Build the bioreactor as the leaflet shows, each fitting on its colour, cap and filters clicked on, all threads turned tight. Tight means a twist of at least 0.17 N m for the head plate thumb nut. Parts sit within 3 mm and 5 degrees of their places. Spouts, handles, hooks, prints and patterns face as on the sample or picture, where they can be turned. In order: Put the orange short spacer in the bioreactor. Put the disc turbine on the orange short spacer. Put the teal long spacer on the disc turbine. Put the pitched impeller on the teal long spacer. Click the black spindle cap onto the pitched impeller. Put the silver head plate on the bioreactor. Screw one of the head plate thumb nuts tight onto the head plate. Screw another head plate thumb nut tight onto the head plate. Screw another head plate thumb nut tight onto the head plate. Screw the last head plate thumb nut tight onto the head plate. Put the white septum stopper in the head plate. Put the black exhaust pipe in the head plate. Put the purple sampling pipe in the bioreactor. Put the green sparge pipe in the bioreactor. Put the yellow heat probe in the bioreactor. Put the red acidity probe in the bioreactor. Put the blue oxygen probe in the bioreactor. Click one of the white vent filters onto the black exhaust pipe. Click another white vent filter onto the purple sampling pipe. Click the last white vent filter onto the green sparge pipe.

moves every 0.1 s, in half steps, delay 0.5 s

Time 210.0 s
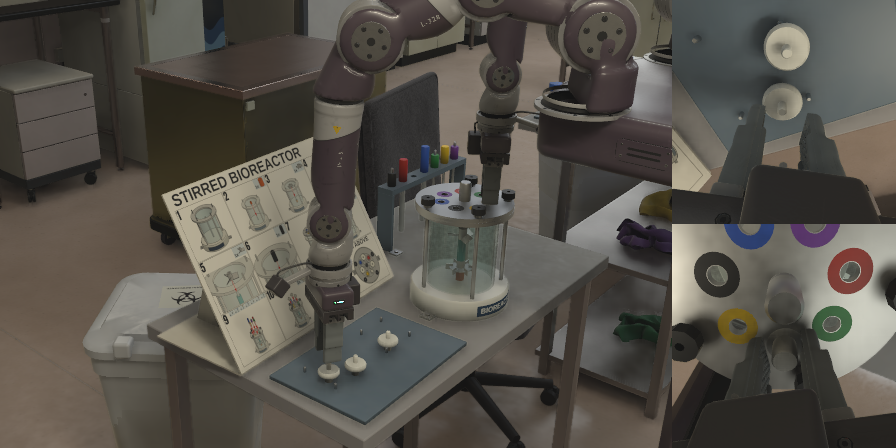C524 R570645607500600500511500599027e584518606 L498681535500600500531500405029e512556534

hold
hold
hold
R503484499
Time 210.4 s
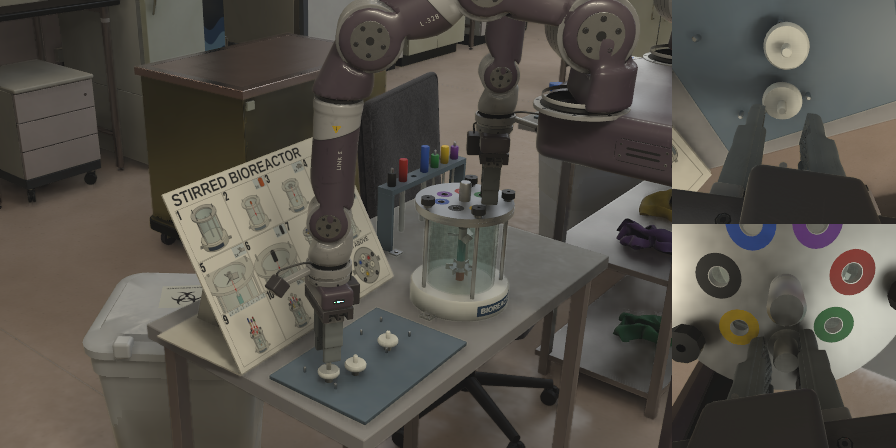C524 R570645607500600500511500599024e584519606 L498681534500600500531500405029e512555534

R501470503
R497458512
R487454525500498500503
R468462551500496500500
R452476577500494500500
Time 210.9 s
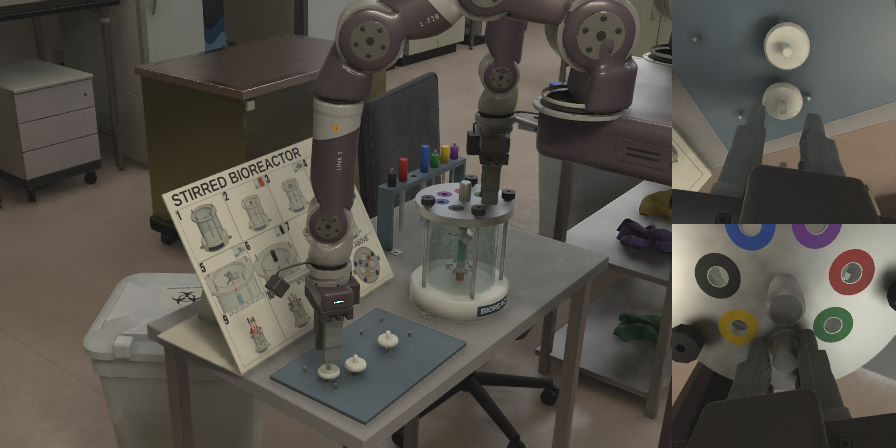C524 R570645607500600500511500599024e584519606 L498681534500600500531500405029e512555534

R445488592502490501500
R442494594502488501500
R442498594502488501500
R443500592502488501500
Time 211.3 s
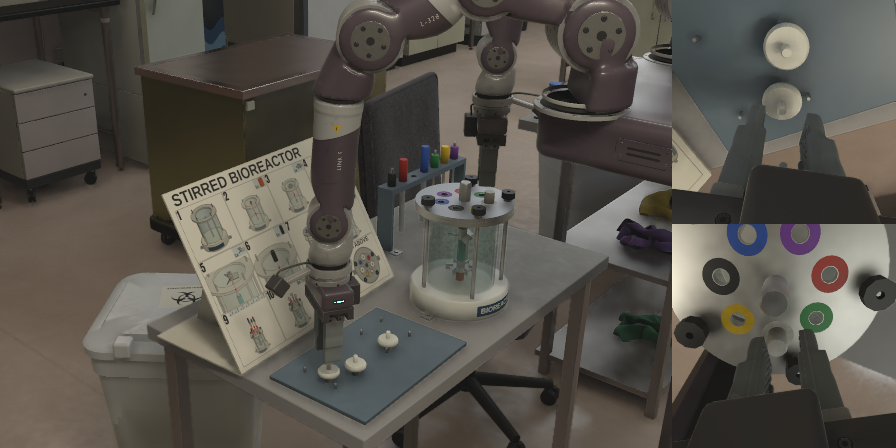C524 R567636610500600500510500600027e587512607 L498681534500600500531500405029e512555534

R443504592502488501500
R442506594502488501500
R442512594502488501500
R443520592502488501500
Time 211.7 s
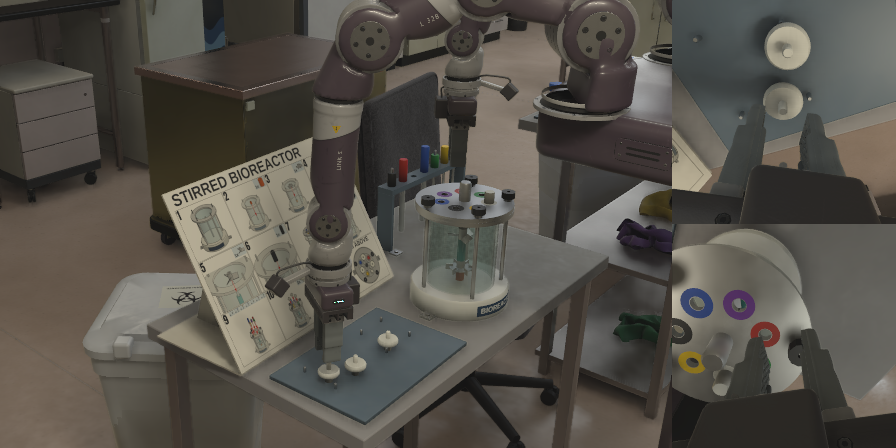C524 R555634629500600500503500600027e586513618 L498681535500600500531500405029e512555534

R445534587502490501500
R451548579501492503500
R467566553501494503500
R482576529
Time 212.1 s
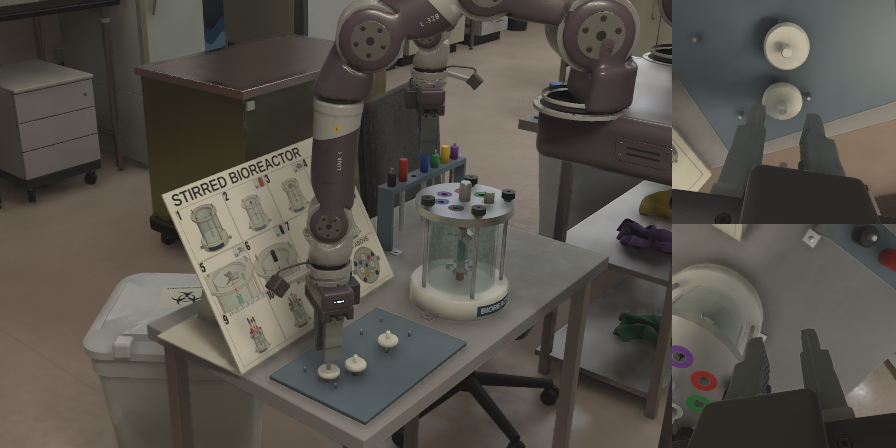C524 R543635648500600500494500600027e583521629 L498681534500600500531500405029e512555534

R495572511
R499558502
R503536499
R503518499
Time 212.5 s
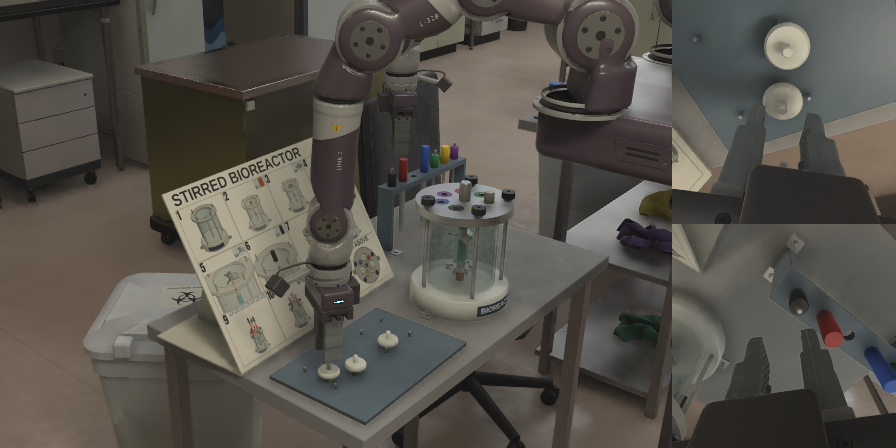C524 R532643666500600499488501599027e579537639 L498681535500600500531500405029e512555534

hold
hold
hold
hold
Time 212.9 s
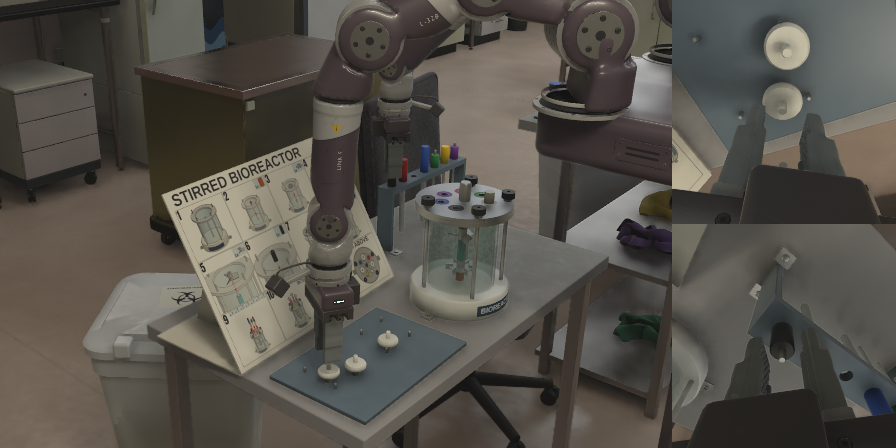C524 R531656668500600500487500599027e578554641 L498681534500600500531500405029e512555534

R501500498
R501500498500500500473
hold
hold
hold
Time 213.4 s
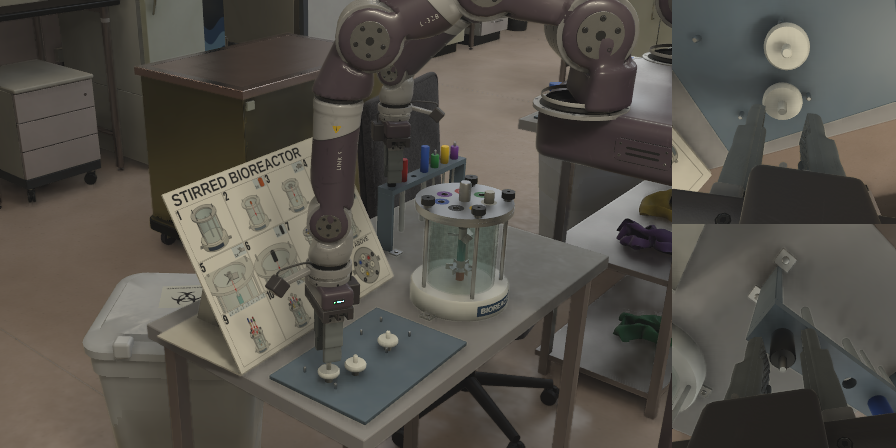C524 R531658668500600500487500599027e578556641 L498681535500600500531500405029e512555534

hold
hold
R503484499
R503466497
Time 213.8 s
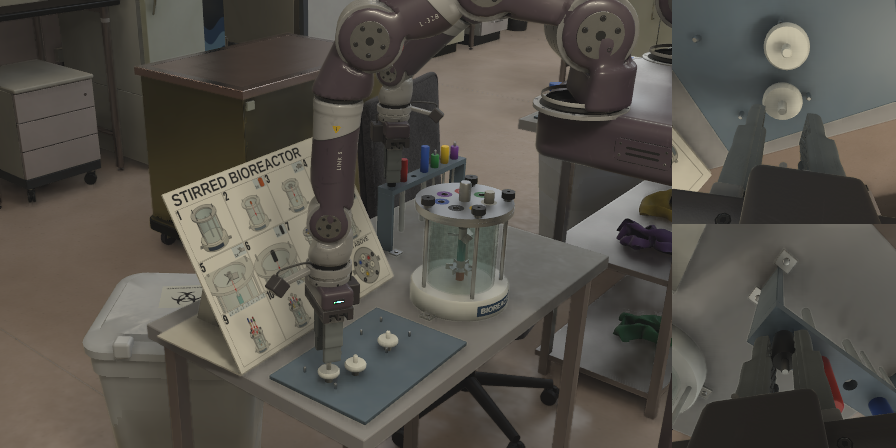C524 R531658668500600500487500599017e578556641 L498681535500600500531500405029e512555534

R503436497500502500500
R509418491500504500500
R518412466500514500500
R526422437498524499500
R534440415498532499500
R538456401499538497500
